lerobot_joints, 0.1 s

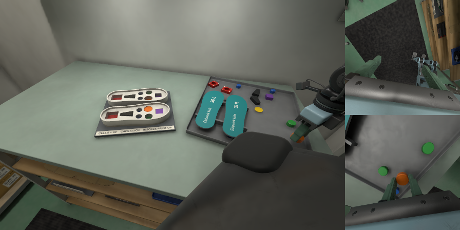R joints 122 139 -88 133 -88 94 9, 140 -554 51, 0 1 -100, -27 -96 -1, 32. L joints 38 121 14 99 125 -106 15, 358 480 320, 0 0 -100, 0 -100 0, 110. Torso joints 376. Base. Head -41 44. Camera 187 -54 422, 54 -48 -69, -66 -75 0
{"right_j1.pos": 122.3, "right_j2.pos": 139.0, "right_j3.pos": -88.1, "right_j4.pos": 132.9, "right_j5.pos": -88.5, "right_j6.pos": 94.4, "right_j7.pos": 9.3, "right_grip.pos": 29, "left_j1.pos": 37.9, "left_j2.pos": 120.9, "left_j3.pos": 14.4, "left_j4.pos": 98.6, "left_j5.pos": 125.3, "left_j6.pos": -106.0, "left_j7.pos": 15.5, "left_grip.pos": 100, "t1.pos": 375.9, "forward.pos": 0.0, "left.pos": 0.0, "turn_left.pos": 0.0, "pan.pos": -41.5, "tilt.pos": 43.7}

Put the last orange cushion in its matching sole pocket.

{"right_j1.pos": 122.8, "right_j2.pos": 134.4, "right_j3.pos": -83.9, "right_j4.pos": 132.9, "right_j5.pos": -85.0, "right_j6.pos": 98.3, "right_j7.pos": 15.0, "right_grip.pos": 25, "left_j1.pos": 37.7, "left_j2.pos": 120.8, "left_j3.pos": 14.3, "left_j4.pos": 98.8, "left_j5.pos": 125.2, "left_j6.pos": -105.8, "left_j7.pos": 15.5, "left_grip.pos": 100, "t1.pos": 377.5, "forward.pos": -0.1, "left.pos": 0.0, "turn_left.pos": 0.0, "pan.pos": -41.4, "tilt.pos": 43.7}
